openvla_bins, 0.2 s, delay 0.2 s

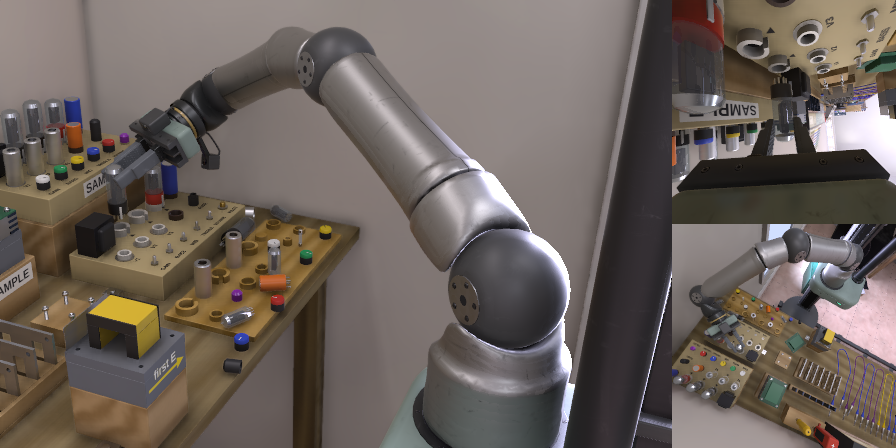R -331 -73 1300, -68 63 -37, 68 34 -65, 26. Camera 660, 3 -90 -44

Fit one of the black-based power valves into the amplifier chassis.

128 132 130 128 128 128 0
